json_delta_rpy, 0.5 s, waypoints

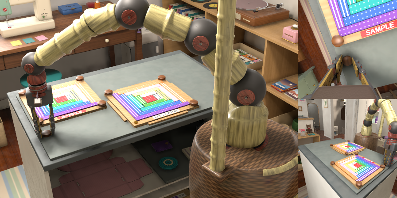R 591 462 34, 0 0 -100, -45 -89 0, 34. Base. Camera -697 990 920, 68 -54 -50, -64 -77 -3

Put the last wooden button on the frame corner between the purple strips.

{"arm": {"position": {"x": -8.1, "y": -13.7, "z": 30.9}, "rotation": {"roll": 0.0, "pitch": 0.1, "yaw": 0.0}, "grip": 0.18}, "base": {"forward": -0.1, "left": 0.0, "turn_left": 0.0}}
